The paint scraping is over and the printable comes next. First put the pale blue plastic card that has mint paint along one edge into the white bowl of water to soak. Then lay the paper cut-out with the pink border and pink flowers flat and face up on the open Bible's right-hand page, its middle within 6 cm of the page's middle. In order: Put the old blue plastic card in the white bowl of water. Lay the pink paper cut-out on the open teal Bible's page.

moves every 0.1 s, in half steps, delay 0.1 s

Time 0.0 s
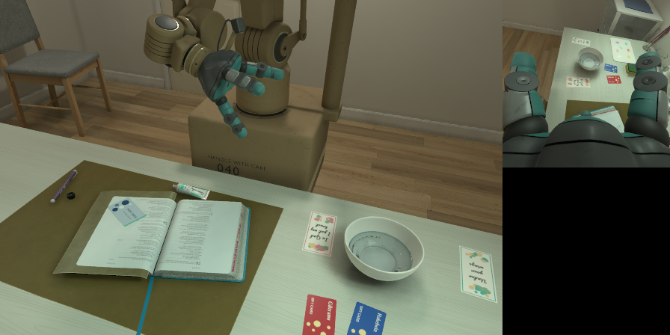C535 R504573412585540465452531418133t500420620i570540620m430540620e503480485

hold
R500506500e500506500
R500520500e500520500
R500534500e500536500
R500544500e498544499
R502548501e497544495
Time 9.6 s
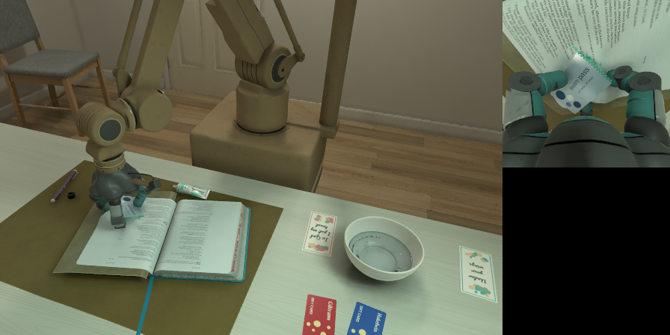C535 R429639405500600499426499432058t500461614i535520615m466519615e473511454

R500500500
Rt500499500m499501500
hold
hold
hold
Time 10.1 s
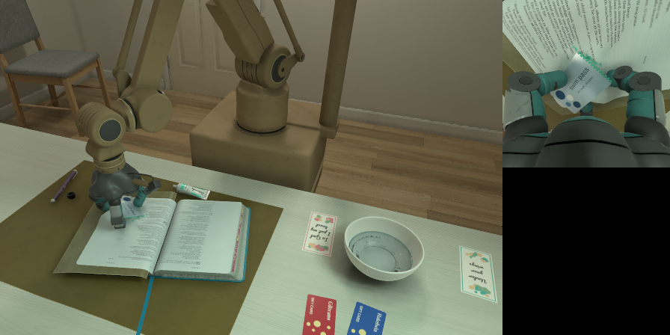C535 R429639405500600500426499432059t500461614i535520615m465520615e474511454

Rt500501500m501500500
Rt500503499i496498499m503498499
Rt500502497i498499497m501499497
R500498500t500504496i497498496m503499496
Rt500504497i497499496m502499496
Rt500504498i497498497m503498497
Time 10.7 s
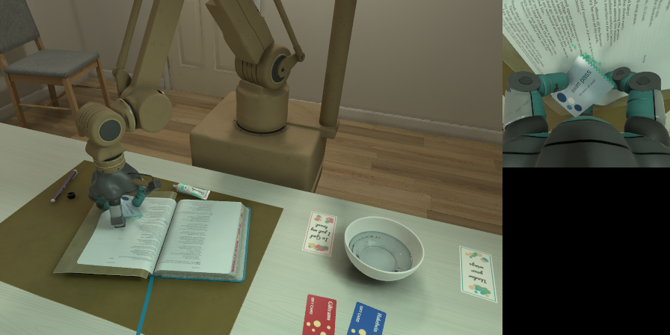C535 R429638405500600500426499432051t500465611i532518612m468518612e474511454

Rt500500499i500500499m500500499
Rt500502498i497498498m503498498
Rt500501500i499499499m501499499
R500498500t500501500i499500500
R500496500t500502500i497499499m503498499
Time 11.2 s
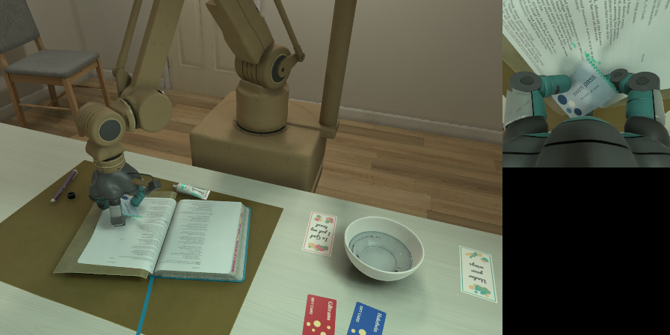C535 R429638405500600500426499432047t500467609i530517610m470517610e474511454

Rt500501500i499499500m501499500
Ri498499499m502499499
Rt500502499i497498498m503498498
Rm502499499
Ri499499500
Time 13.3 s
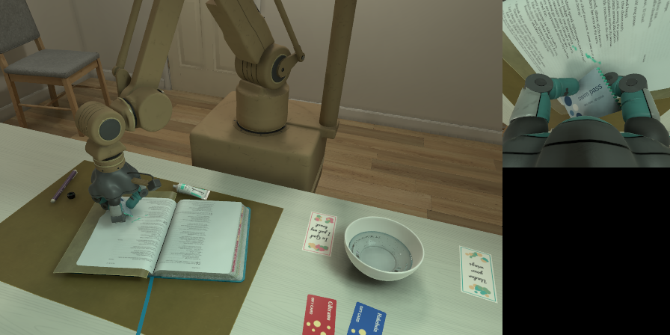C535 R429638405499600500426499432023t500479610i520511610m481511610e474511454

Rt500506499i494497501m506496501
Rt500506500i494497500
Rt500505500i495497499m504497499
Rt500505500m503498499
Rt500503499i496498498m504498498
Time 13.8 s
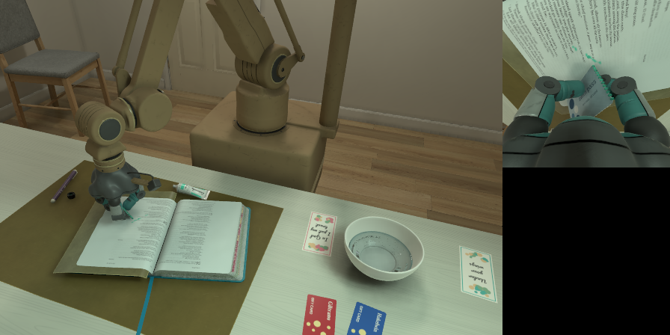C535 R429638405499600500426499432008t500487610i513507612m487507612e474511454

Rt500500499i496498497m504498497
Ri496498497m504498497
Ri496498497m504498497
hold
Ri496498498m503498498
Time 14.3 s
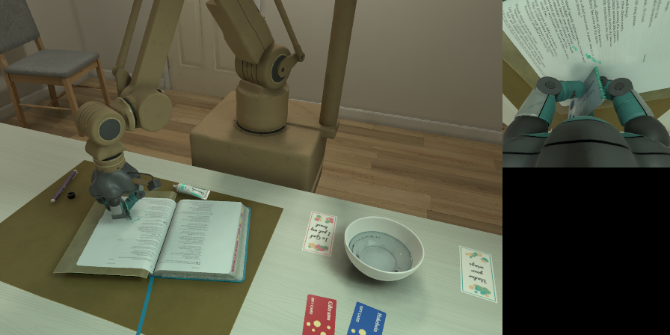C535 R429638405499600500426499432003t500487610i510506610m490506610e474511454

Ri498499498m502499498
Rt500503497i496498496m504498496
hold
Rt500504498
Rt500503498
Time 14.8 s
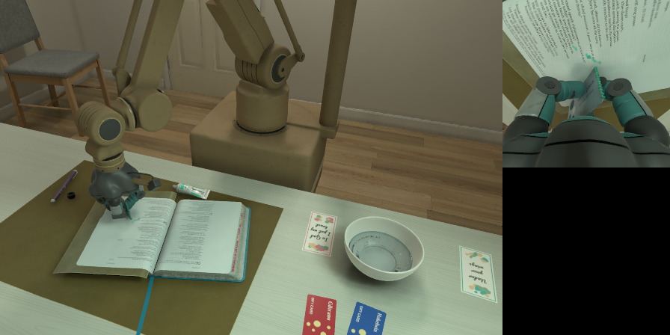C535 R429638405500600500426499432002t500487609i509505610m490506610e474511454

hold
hold
R500490500
R502480501
R502476501
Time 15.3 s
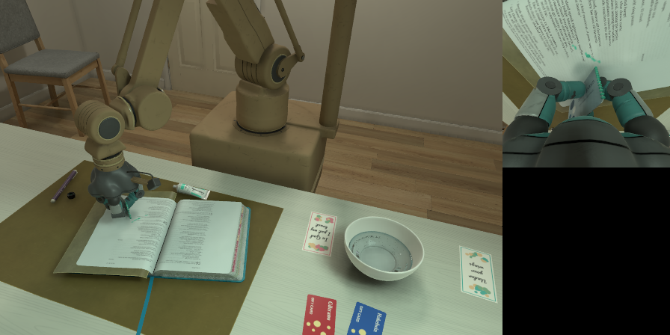C535 R429636405500600500426499432002t500488609i509505610m490506610e475509455

R500474500
R500466500
R500460503
R500458503
R500464500
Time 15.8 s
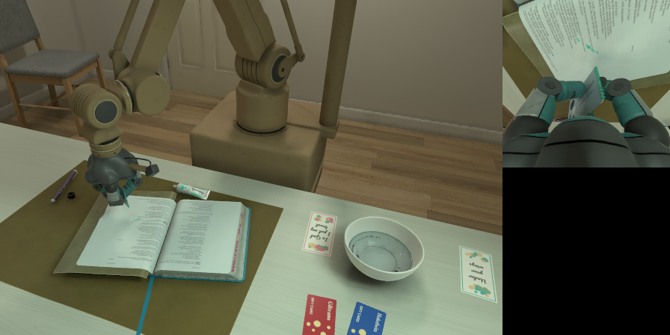C535 R429627405500600500426499432002t500488609i509505610m490506610e480505461

R500480500
R500492500
hold
hold
R523496493492500501500
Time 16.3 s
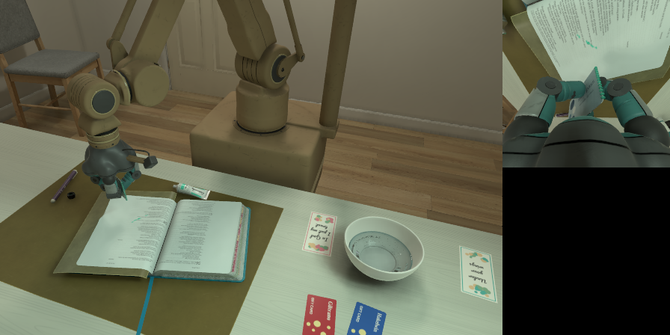C535 R429624405500600500426499432002t500488609i509505610m490506610e481504462

R548490487483500502500
R575482483476500504500
R590478480470500502500
R600478477465500503500
R603478477463500504500
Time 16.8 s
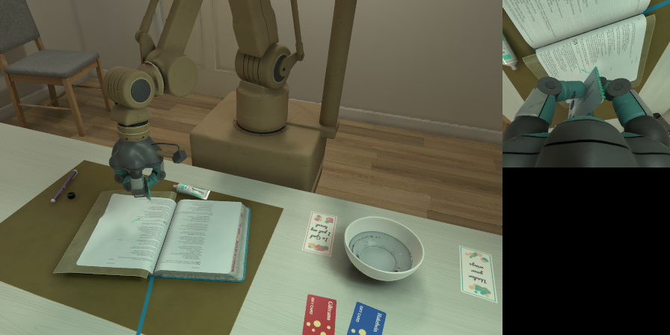C535 R449620400497597477426482435002t500488609i509505610m490506610e493498471

R604476475465500503500
R605476474463500501500
R604478475465498503500
R606480477469498501500
R607482475471498498500
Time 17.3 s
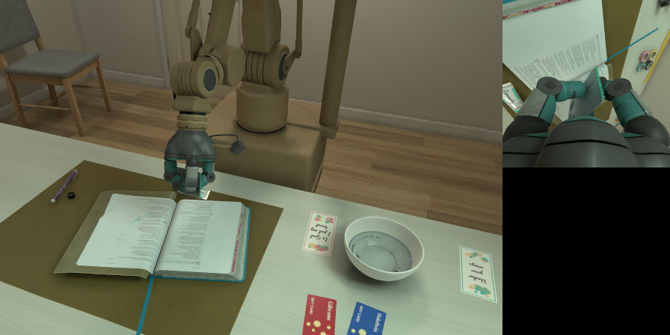C535 R476614393494586449427461443002t500488609i509505610m490506610e505494482

R605486474474498497500
R605488474478498495500
R606490472482496493500
R608492474486496492500
R608494474489496491500
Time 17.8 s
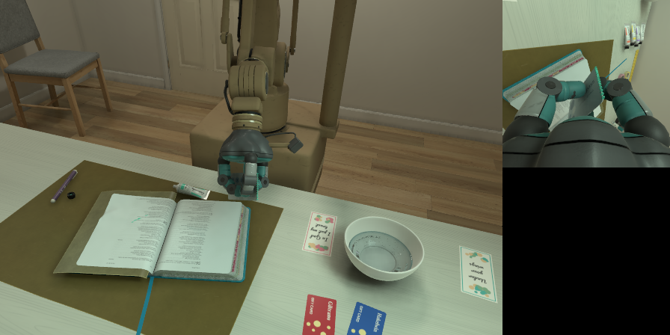C535 R504611386499575434426455450002t500488609i509505610m490506610e509494482

R607496475493496489500
R607500475497494488500
R606502472500494487500
R608504474504494485500t500502499i495498495m505498495
R607506475507492485500
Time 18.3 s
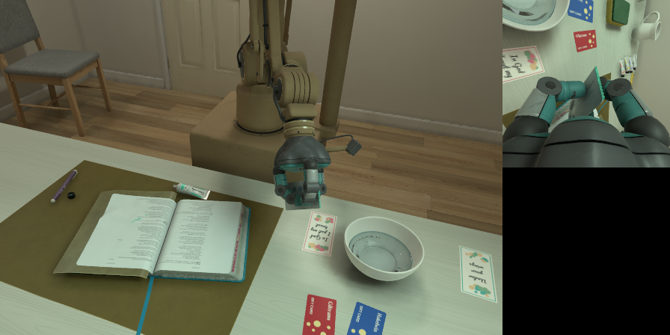C535 R533611380509574433424461448002t500488609i509505610m490506610e514495476

R607508475508492483500
R602508474508492483500
R597508475508492486500
R585506480507494488500
R572504483507494488500
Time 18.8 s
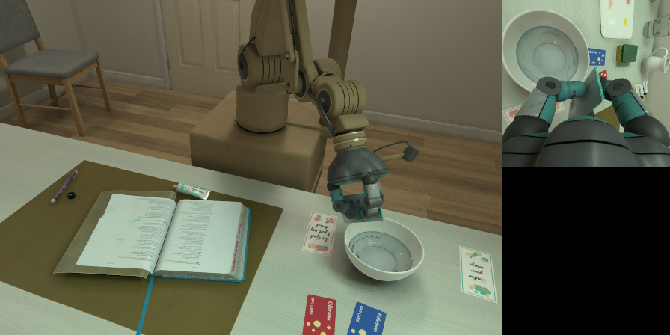C535 R559613374522576439423475441002t500488610i509505610m490506610e521498467

R554504487505496491500
R540502488503498492500
R522500495
R507500498501498498500
hold
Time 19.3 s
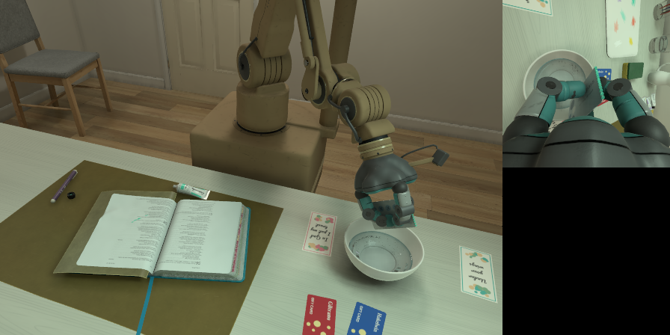C535 R568614371527577442423481439002t500488610i509505610m490506610e524499464

hold
R501516498
R504532495
R505540491
R503540492
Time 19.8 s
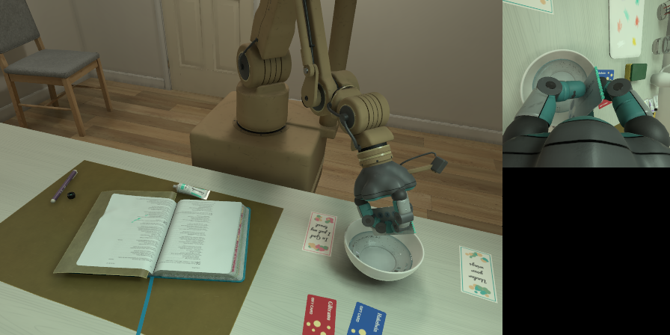C535 R569619370527577442423481439002t500488610i509505610m490506610e527502458

R504538495
R501534498
R500528500
R500522500
R500514500
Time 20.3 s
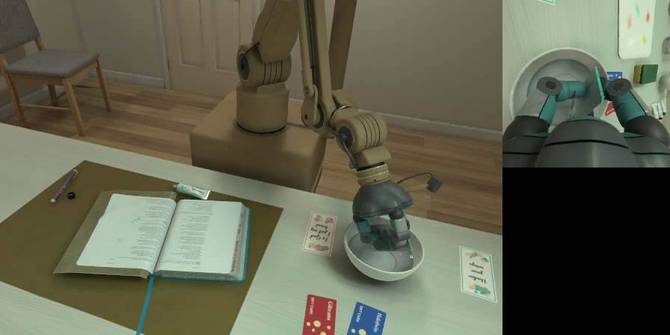C535 R569628369527577442423481439002t500488610i509505610m490506610e531507450

hold
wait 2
Ri496499497m504499497
Rt500501500i499500499m501500499
Rt500499500i501500500m499500500
hold
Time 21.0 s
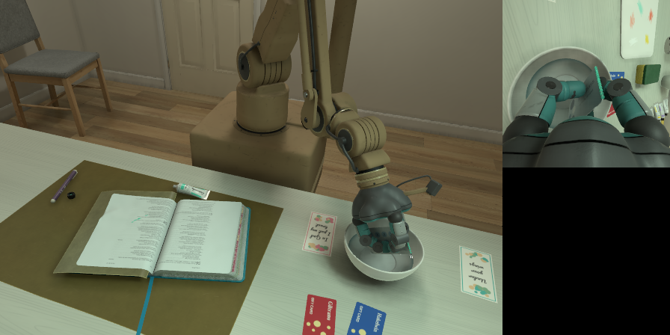C535 R569629369527577442423481439002t500487610i509505610m490506610e531508449

Rt500499499i501500500m499500500
Rt500499500i501501501m499501501
Rt500497500i503501502m497502502
Rt500493499i507504501m494504501
hold
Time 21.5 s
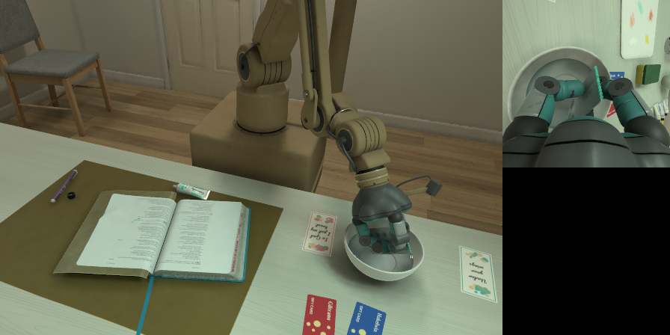C535 R569629369527577442423481439007t500484610i511507611m488507611e531508449

Rt500497500i504502500
Rm498501500
hold
hold
R499474504500502503500
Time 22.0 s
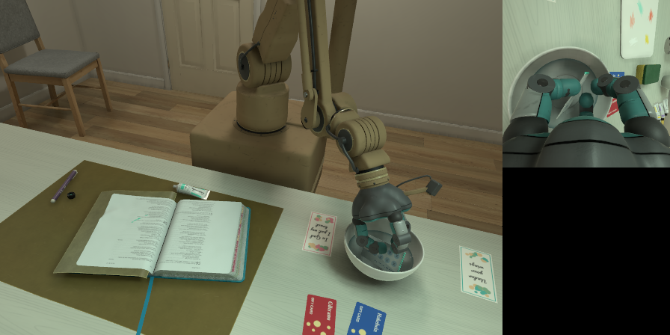C535 R569629369527577442423481439017t500480610i516509611m484509611e531508449

R497446508501502506500t500501500
R487422513503504510500
R478418515505506517500
R460444522506508525500
R442478525507510533500
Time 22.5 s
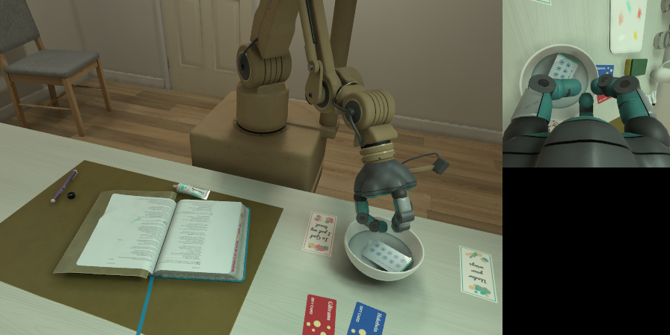C535 R565613372517581444423475441017t500481610i516509611m484509611e523498467

R433504523507512536500
R432518525509514537500
R429522525509514537500
R429522525510512536500
R430522524510512536500
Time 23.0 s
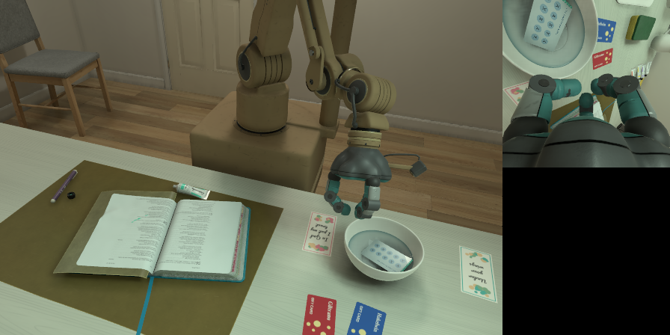C535 R547615379484585450429455446017t500481610i516509611m484509611e523498468

R434522522508512535500
R443520521509512530500
R451516520507510526500
R462512513505508519500
R473510509504506514500
